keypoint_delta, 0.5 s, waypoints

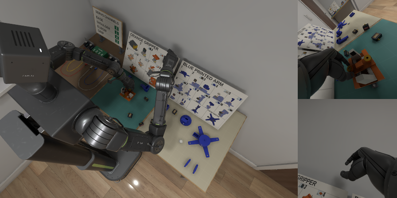R 72 657 581, -6 54 84, 48 -73 50, 11, tips 13 23 104, 13 56 105, 6 36 62, -9 33 56, -18 34 49. L -171 973 547, 0 100 0, -89 0 46, 11, tips 12 -22 105, 13 -56 105, 6 -37 63, -8 -34 55, -18 -33 50. Base. Camera 1049, -3 90 43, 100 4 0

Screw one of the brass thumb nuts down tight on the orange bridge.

R500500500503497502498503498t500500500i500499500m499500500r500501499l500500500 L500500501510499494489499504t500490498i500509498m500500499r500500499l500500500 B500500500
